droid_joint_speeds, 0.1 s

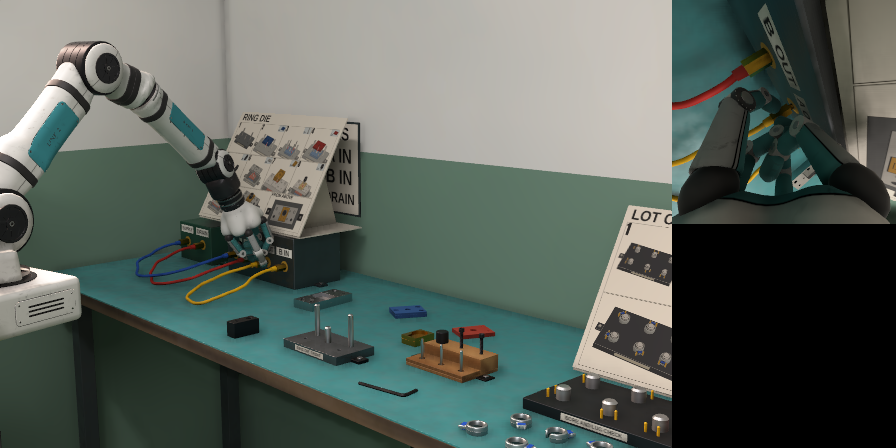R joints -2 37 92 -19 28 109, 749 -17 61, 42 -14 -90, -6 -99 13, 16, tips 0 -20 141, -22 7 85, -4 -1 132, -15 20 146, 14 6 110. Torso joints 586. Base. Camera -869 -1454 531, 79 59 -18, 60 -80 -1

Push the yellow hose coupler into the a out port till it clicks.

[0.00, -0.01, 0.02, 0.02, -0.01, -0.06, 0.91, 0.000, 0.009, -0.009, 0.000, 0.000, 0.000, 0.000, 0.000, 0.000, 0.000, 0.000, 0.000, 0.000, 0.000, 0.000, 0.000, 0.000, 0.000, 0.00]
